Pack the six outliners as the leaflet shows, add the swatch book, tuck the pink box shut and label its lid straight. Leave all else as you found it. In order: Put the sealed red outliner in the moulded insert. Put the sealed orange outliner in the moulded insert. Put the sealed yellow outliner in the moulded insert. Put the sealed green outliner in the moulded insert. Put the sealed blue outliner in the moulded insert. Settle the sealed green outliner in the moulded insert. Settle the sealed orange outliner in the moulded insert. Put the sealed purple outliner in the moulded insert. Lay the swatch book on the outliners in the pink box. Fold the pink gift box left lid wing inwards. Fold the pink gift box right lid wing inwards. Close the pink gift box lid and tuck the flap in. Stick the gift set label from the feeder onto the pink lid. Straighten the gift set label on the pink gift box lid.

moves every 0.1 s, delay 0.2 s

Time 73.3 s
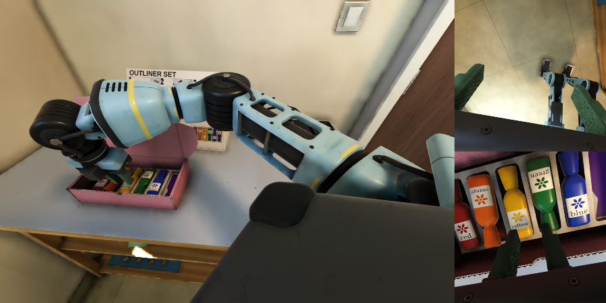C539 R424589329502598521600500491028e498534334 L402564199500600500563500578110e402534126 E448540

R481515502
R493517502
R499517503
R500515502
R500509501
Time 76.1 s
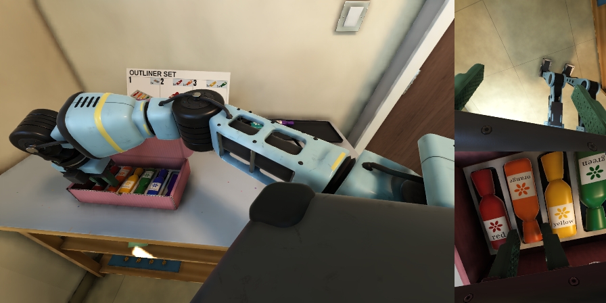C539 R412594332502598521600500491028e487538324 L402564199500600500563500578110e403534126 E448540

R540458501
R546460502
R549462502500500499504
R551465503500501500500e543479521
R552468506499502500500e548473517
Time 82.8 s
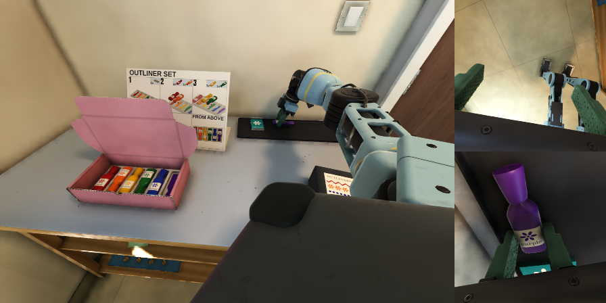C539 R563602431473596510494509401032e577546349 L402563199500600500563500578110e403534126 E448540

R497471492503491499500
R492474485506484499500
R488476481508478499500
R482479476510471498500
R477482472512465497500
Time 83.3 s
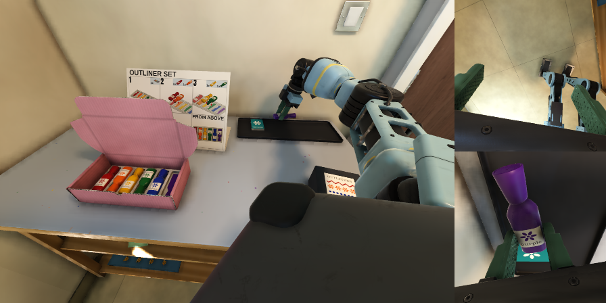C539 R561590427473596512511515402032e586542345 L402563199500600500563500578110e403534126 E448540

R475484469513462496500
R474486468514461495500
R473487468514461495500
R473488467514461495500
R473489467515461494500
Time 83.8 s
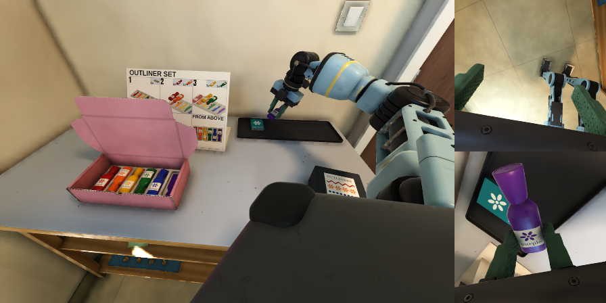C539 R549581411472594517570533436032e601542337 L402563199500600500563500578110e402534126 E448540

R472489467515461493500
R471489466514461492500
R472489465514461491500
R472488465515462491500
R471487465515462491500
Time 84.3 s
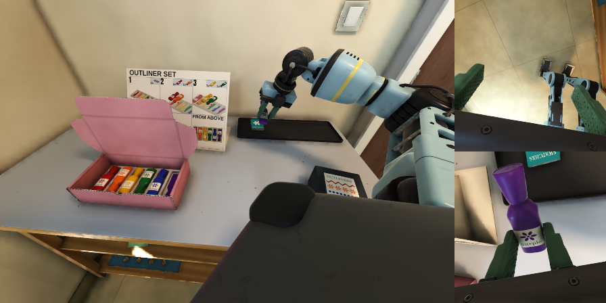C539 R534574393470593523595528509032e606541332 L402563199500600500563500578110e402534126 E448540

R469487463514462490500
R469487462514462489500
R469487461514463488500
R468486461514463487500
R467486460514463487500
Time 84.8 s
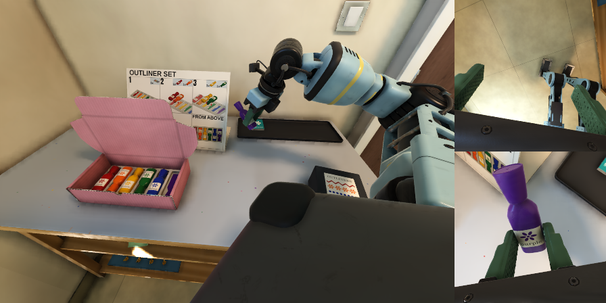C539 R517567372470591528566498575032e604540334 L402563199500600500563500578110e403534126 E448540

R466487460513463486500e465494522 Le501500500
R465490461512463485500e457489523 Le501500500
R464493464512464484500e451487521
R463498468511464483500e446488519
R462503473509463482500e443489515
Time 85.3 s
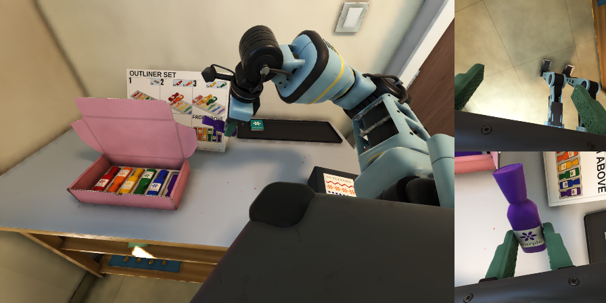C539 R499562351474591532498466594033e587538345 L402564199500600500563500578110e402534126 E448540

R460510479507464481500e442491511
R458517485506464480500
R457526491504464479500
R456532496501464479500
R457534500500465479500
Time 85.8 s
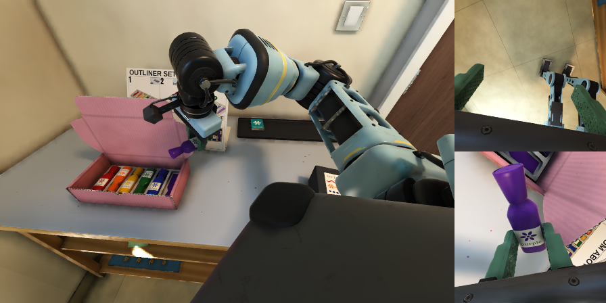C539 R477566340486594532429468562033e556532352 L402563199500600500563500578110e402534126 E448540

R460532501499468481500
R469525501498476486500
R480516501498484492500
R491507501499492497500
R498502501
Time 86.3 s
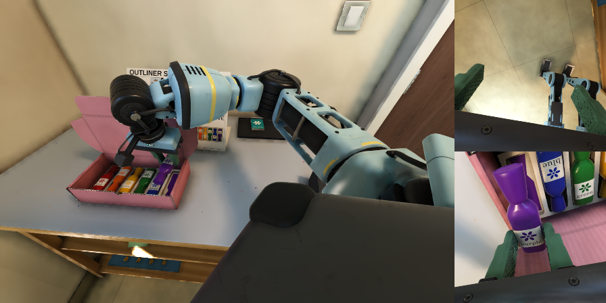C539 R457581340502596527401499514033e529536350 L402563199500600500563500578110e403534126 E448540

hold
hold
R501513502500502500500
R501527505500503500500e502509501
R501531506500503500500
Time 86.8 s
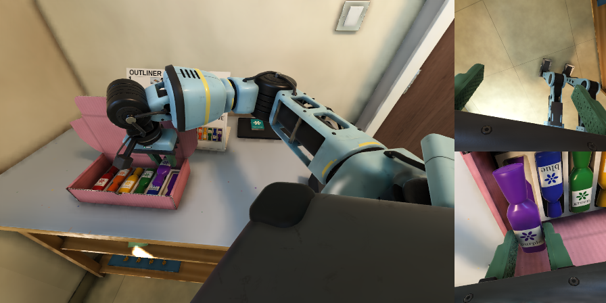C539 R456583340502596527400500510033e526537349 L402563199500600500563500578110e402534126 E448540

R501527504
R501522503
R500516502
R501508503
hold
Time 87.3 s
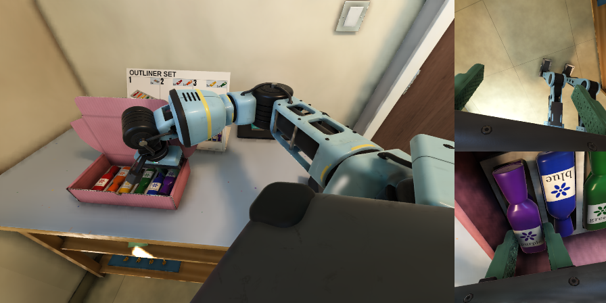C539 R456598342504596527401500513033e527543350 L402563199500600500563500578110e402534126 E448540

R501500501
R500500500500500500510
R499500500500501500506
hold
hold
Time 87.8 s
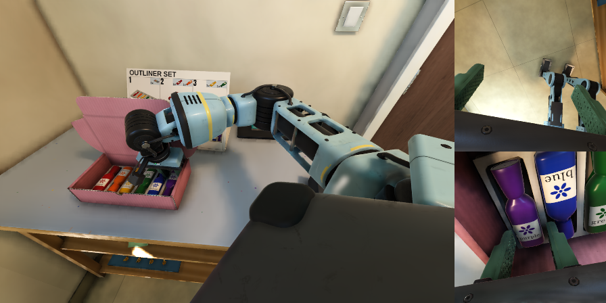C539 R456599343503596527401500513043e528544350 L402563199500600500563500578110e402534126 E448540

hold
hold
R499487498
R498474497
R498467496
R501467494500500500505
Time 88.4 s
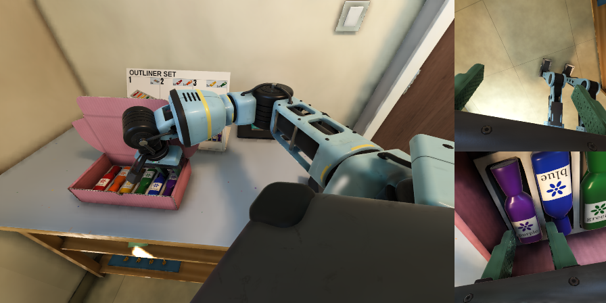C539 R456595342504596527401500514039e527543350 L402563199500600500563500578110e402534126 E448540

R514467488e507482501
R530468481500500499505e520473503 Le500501499
R544474477e532472504
R552481477501500500505e540476504
R558488487e548488504
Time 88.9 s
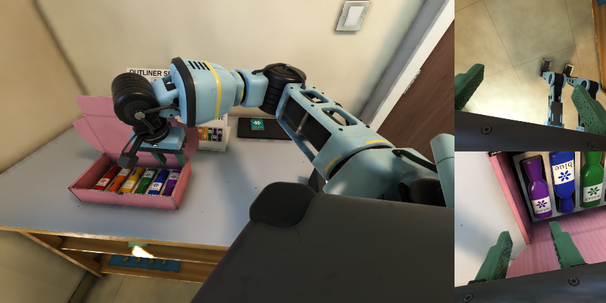C539 R464578336503596527401500513048e531533350 L402563199500600500563500578110e402534126 E448540

R560490501501499499505
R558494516502499499500
R555495527502499499505
R552497536502498499500
R548499541503498499505
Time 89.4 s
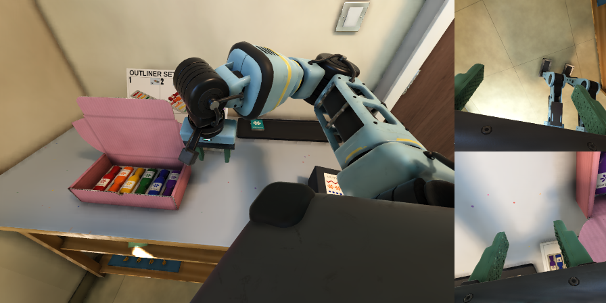C539 R495572335503595530401499512063e558529352 L402564199500600500563500578110e402534126 E448540

R544501545504498499500
R541502548504499499505
R537504550503499499500
R534505553503499499505
R529508555502499499500
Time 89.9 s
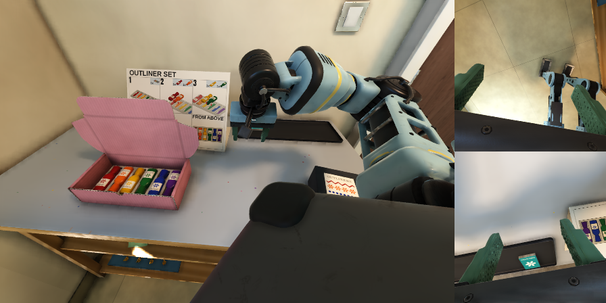C539 R519572358502594535400499508073e590538343 L402564199500600500563500578110e402534126 E448540

R524510557502499499500
R519513559
R514515560
R509516560
R505517560
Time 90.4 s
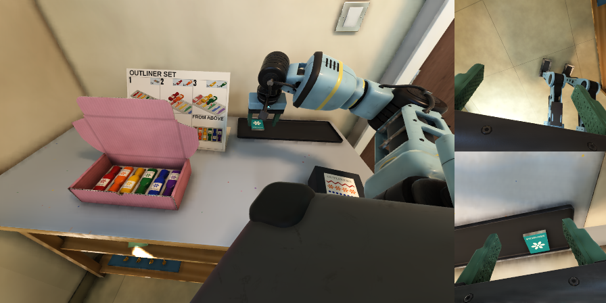C539 R533578389503593537400500507078e600542337 L402564199500600500563500578110e402534126 E448540

R503518559
R503517555502499500500e475496514 Le501500500
R502513542e478495511 Le501500500
R500508528
R499504514
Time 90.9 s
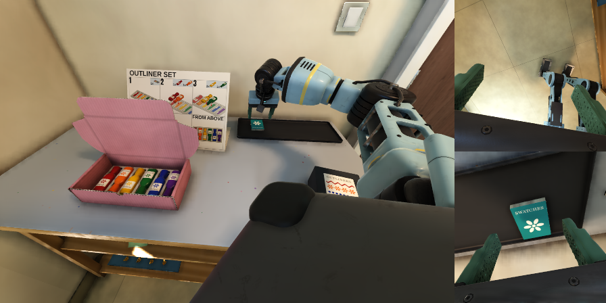C539 R537587419503592538400500506078e590542343 L402564199500600500563500578110e402535126 E448540

hold
R499500501
hold
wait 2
R500512506
R501524511
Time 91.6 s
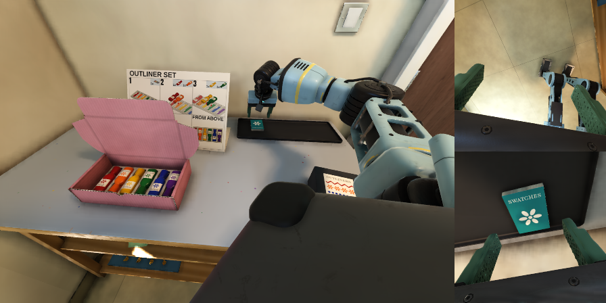C539 R537589424502592539400500506078e585541345 L402564199500600500563500578110e402535126 E448540

R502529512
R502527510
R501522506
R500516504500499500500
R501508502
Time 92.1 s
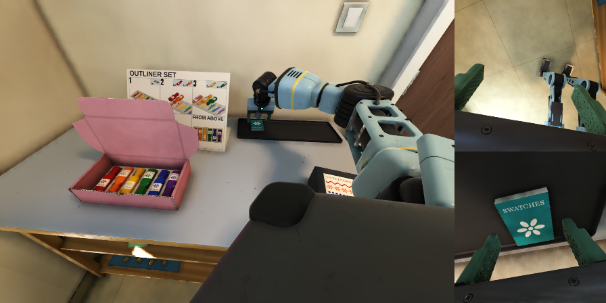C539 R537600429503592539400500506078e582543347 L402564199500600500563500578110e402535126 E448540

hold
R500500500
R500500500500500500476
hold
hold
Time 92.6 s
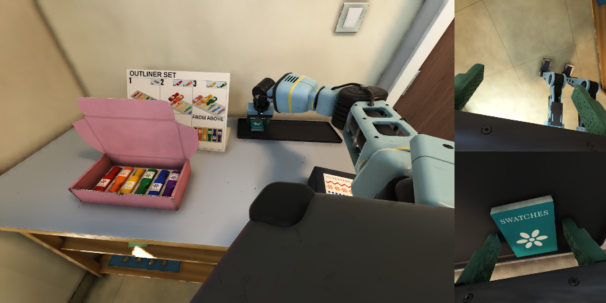C539 R537604430502592539400500505078e581544347 L402564199500600500563500578110e402535126 E448540

hold
hold
hold
R499487498
R499472495
R500458494500500501500
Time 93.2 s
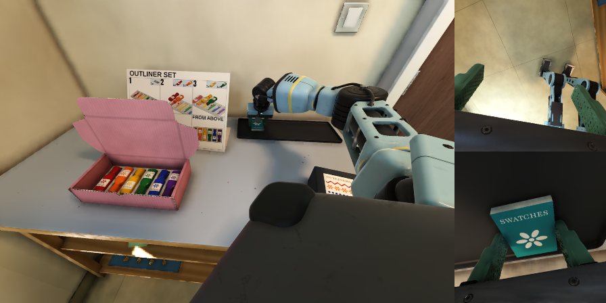C539 R538603430502592539400500505060e581544347 L402564199500600500563500578110e402535126 E448540

R500450495501500502500
R499442497502500503500
R500438498502500503500
R499437499502499504500e498485500 Le501500500
R498437499502499504500e494483500
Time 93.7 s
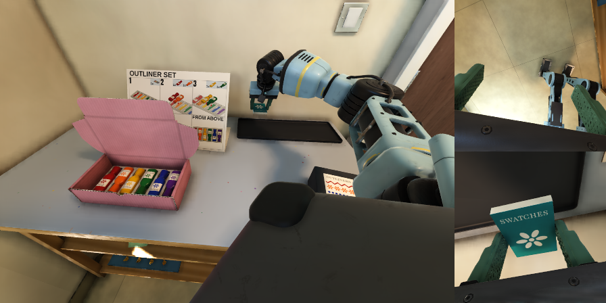C539 R537577428499591541400496505060e585540346 L402564199500600500563500578110e402535126 E448540

R495437496503499505500 Le501499499
R490440491503500504500
R481445483502500504500
R472453474502500504500
R465462467502500503500
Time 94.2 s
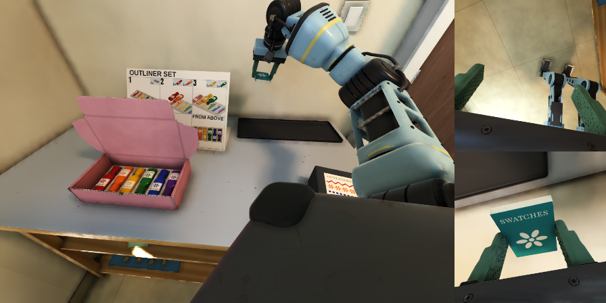C539 R534543424490589545401488503060e582531346 L402563199500600500563500578110e402534126 E448540

R460471462501500502500
R457478460501500502500
R455484458
R454489457500500501500e481488502
R454492456500500501500e480486501
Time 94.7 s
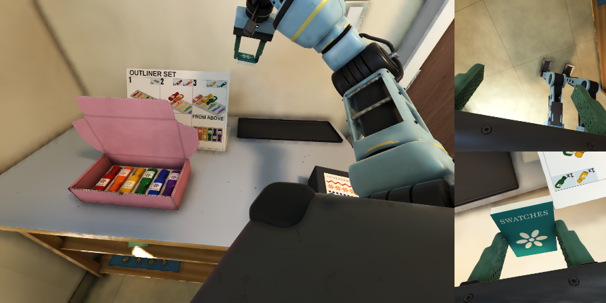C539 R514526405486587548402483503060e575524347 L402563199500600500563500578110e402534126 E448540

R455494456500500501500e476486501
R454496456e471486501
R454498457499500501500e468486500
R454499457e466485498
R454501456
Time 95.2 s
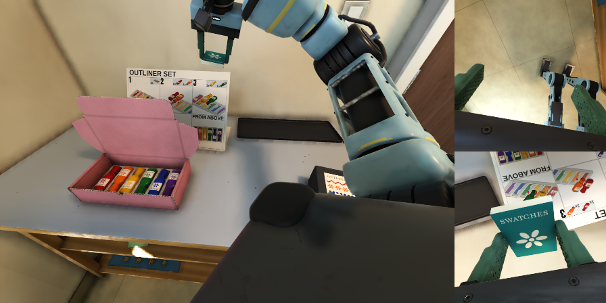C539 R489522381486586548402482503060e562517348 L402563199500600500563500578110e402534126 E448540

R454502456
R454504456500501500500
R454506457
R454509457
R454512458499500500500
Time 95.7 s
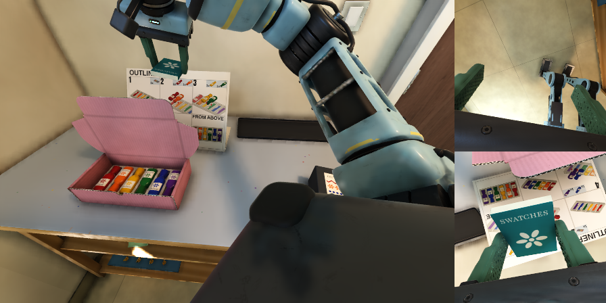C539 R464523357486587548402482504060e541510346 L402563199500600500563500578110e402534126 E448540

R455515459499500499500e458488479
R456520461499501499500e459488476
R459527465499501498500e459499478
R462537470498501497500e461511482
R471547481497501497500e469520490
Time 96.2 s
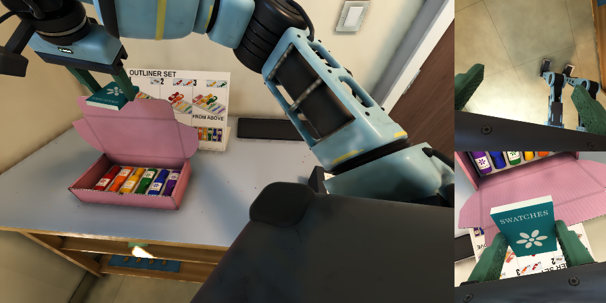C539 R439531335488587547402484506060e517505336 L402563199500600500563500578110e402534126 E448540

R482554492497501496500e479523497
R492559503497501495500e488528504
R498560509497501495500e494530508
R501560512497501495500
R502556512497500495500
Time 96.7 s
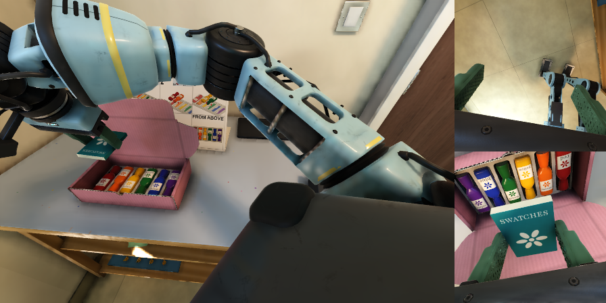C539 R428559330497590543401493509060e501515331 L402563199500600500563500578110e402534126 E448540

R502544509497500496500
R501529506
R500514502499500499500
hold
hold
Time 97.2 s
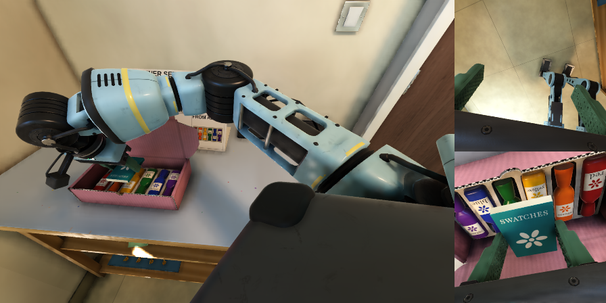C539 R428583335504592539401500510060e500529334 L402564199500600500563500578110e403534126 E448540

hold
R502510502
R503521504
R503524505
R502520505500499500500
R501517503
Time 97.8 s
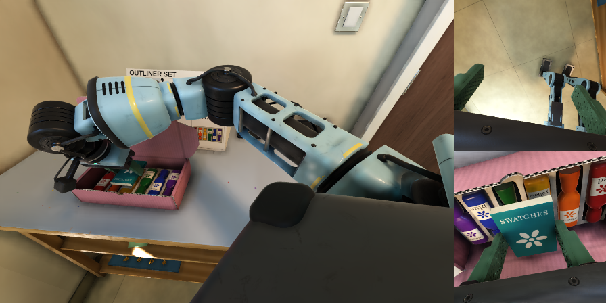C539 R429588336504592538401500510060e500532335 L402564199500600500563500578110e402534126 E448540

R500512502
R500506501
R500502501500500500511
hold
R500500500
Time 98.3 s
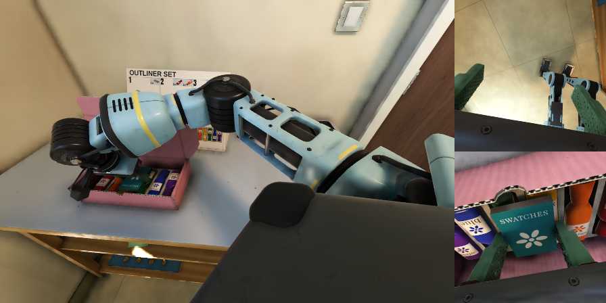C539 R429595337504592538400500509060e500536336 L402564199500600500563500578110e403534126 E448540

hold
hold
hold
R500488497
R500475495
R504464493498500501500
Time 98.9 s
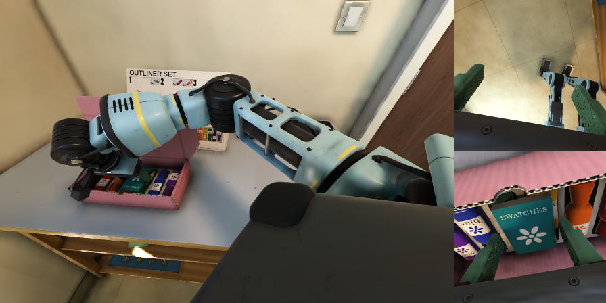C539 R429595337504592538400501509071e500536336 L402564199500600500563500578110e403534126 E448540

R512459491494500501500
R526459491488501501500
R539463491482501501500
R547466491482500501500e546490522
R550469491484500501500e548490519
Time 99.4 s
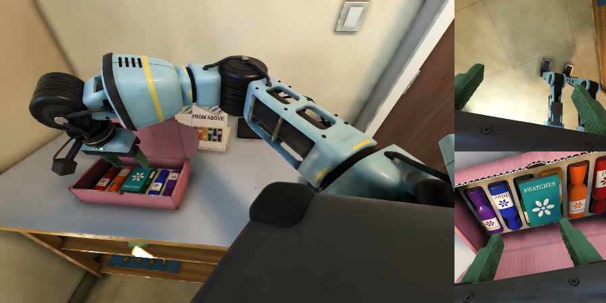C539 R437575333502596526400499510071e507527339 L402564199500600500563500578110e403534126 E448540

R549471490487500500500
R545473491490500500500
R535480494493500500500
R523486496495501499500
R511493497
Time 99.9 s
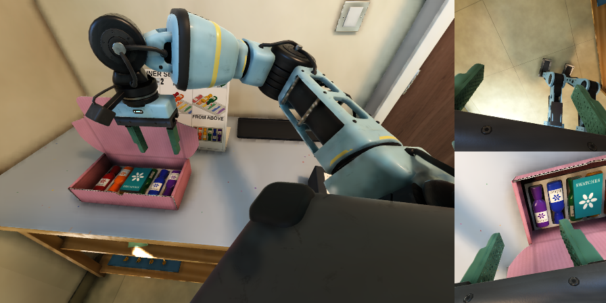C539 R462559327499600503400499509071e531523348 L402563199500600500563500578110e402534126 E448540

R503498499
R501501500500500500500
hold
hold
R500499500
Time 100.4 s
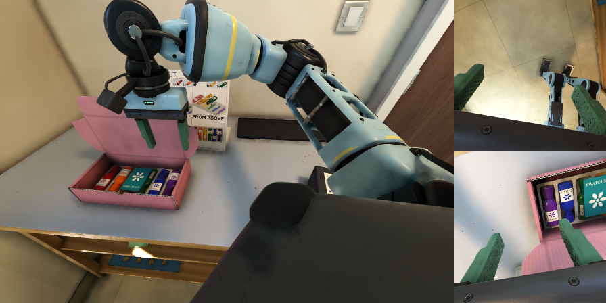C539 R467557327500600500400500510071e537523349 L402563199500600500563500578110e403534126 E448540

R499496500e498502500 L500496500e498500501
R500489500e496502501 L500490500e498500503
R500483500e495498501 L500483500e497495503
R500477500e495492499 L500478500500500501500e498489504
R500474500501500501500e495491499 L500475500e497489505
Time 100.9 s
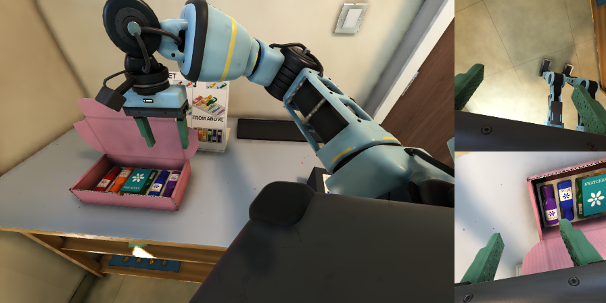C539 R466556327500600500400500510071e535526350 L402563199500600500563500578110e401536127 E448540

R500475499e496488498 L500475499e498489505
R500476499e498484497 L500476500e500485503
R500478500e499482497 L500477500e501483502
R500477500e500481496 L500476500501500500500e501482502
R500478500e500482496 L501479500e502484501
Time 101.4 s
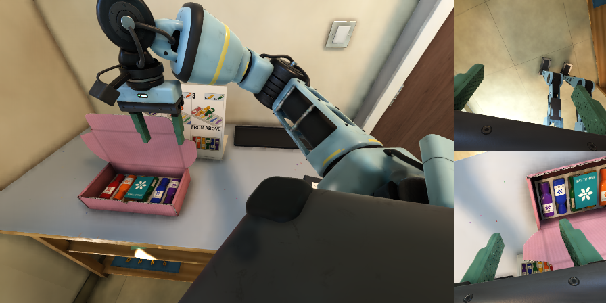C539 R463554329499600501400499509071e530532351 L399562202499600500563501578110e397542132 E448540

R501478500e500482496 L501479500e502482501
R501480500e501482496 L500480500e503480500
R500483499e501484495 L500483500e503482500
R500482499e502482494 L500482500500500501500e504482500
R500480500e503480493 L500479500e505479499
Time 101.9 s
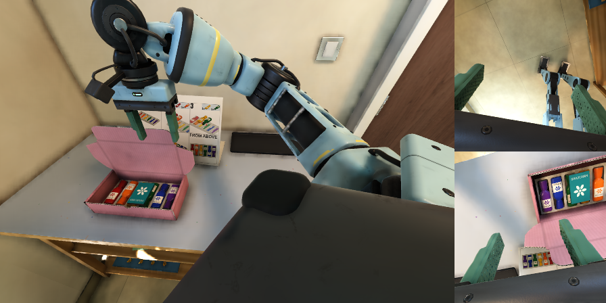C539 R459555333499600501400499509071e526534353 L395562205499600501563500578110e394545136 E448540

R500481500e503481492 L500480500e506478499
R499486501e503483491 L500485500499500499500e507480499
R499494501499500499500e503488492 L499493500e507484498
R498502501e500498495 L499500501499500499500
R499505500 L499503501
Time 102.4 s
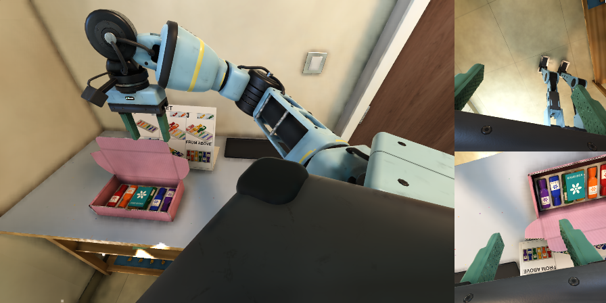C539 R451560339499600501400499509071e518539355 L386567211499600500563500578110e388548142 E448540

hold
hold
hold
hold
B502502495
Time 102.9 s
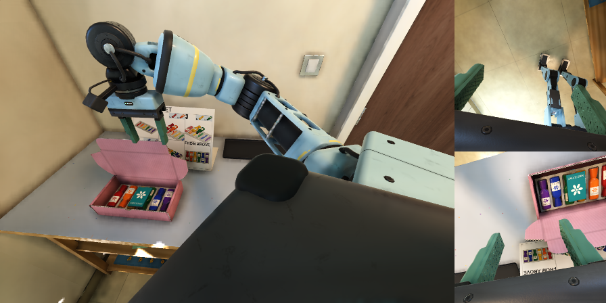C539 R449563340500600500400500509071e517540355 L385570213500600499563501578110e388548143 E448540

B505507485
L499500500 B509512473
B513517463
B517521453
L499500500 B521525444
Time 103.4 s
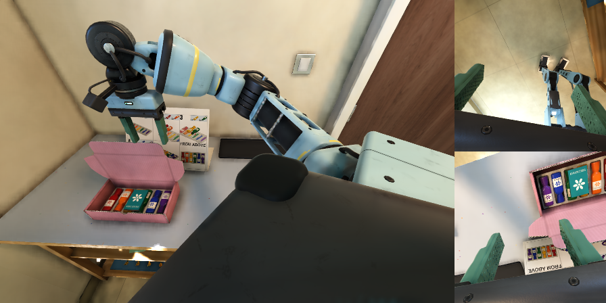C539 R449563340500600500400500509071e516540355 L385569213499600500563501578110e390548142 E448540

R499500501 B524528436
B526530430
B528531426
B529533423
B529534422
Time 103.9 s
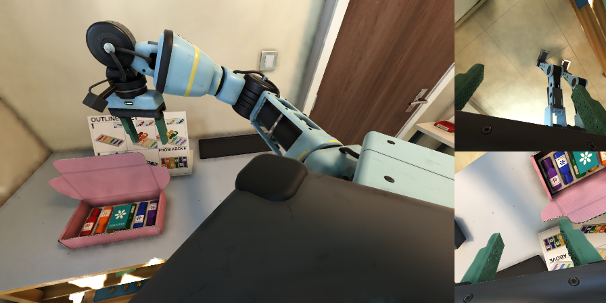C539 R449563341500600500400500509071e516540356 L385569213500600500563501578110e393548140 E448540

B529533422
B528532424
B526530429
B524528435
L501499500500500500500 B522525442
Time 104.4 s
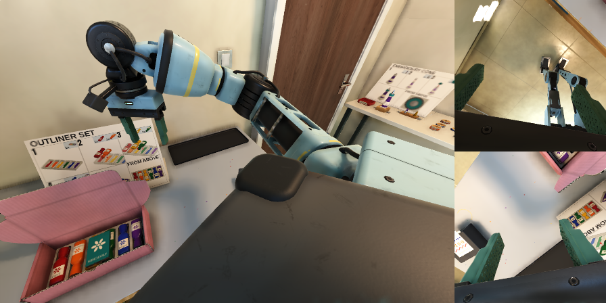C539 R449563340500600500400500509071e516540356 L385570213500600500563500578110e393548141 E448540

B518522450
B514518459
B510513470
B507508481
hold
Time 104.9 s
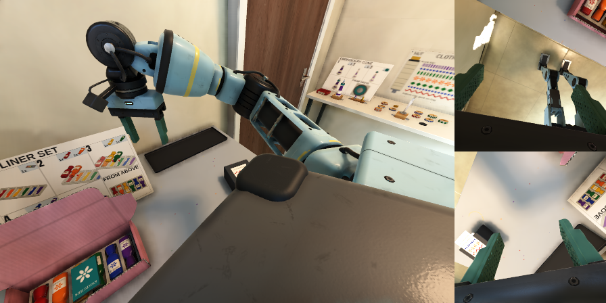C539 R449563340500600500400500509071e517540355 L385570213500600499563500578110e391548142 E448540

hold
hold
hold
hold
hold
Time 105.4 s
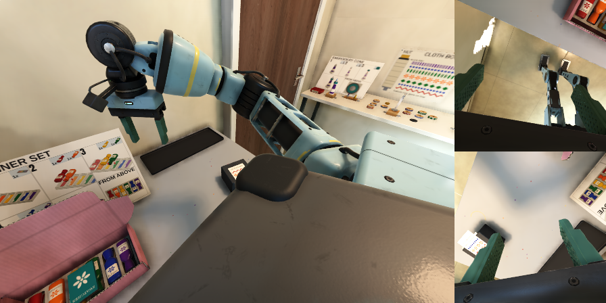C539 R449563340500600500400500509071e517540355 L385569212500600500563501578110e388548143 E448540

E507502
E528505
E560511
E594517
E622522
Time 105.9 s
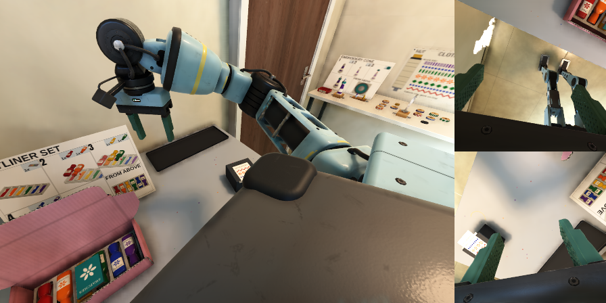C540 R456562343500600500401500515071e525540354 L384569220500600500568500574110e383547150 E452541

E639524
E644525
E637524
E617521
E586515
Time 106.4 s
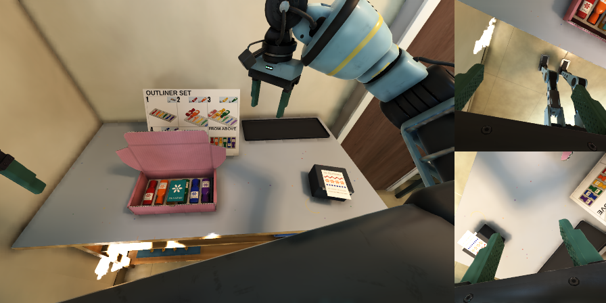C547 R537560347500600500433500574071e597537312 L403567296500600500599500515110e359545242 E491547

E550509
hold
hold
hold
hold
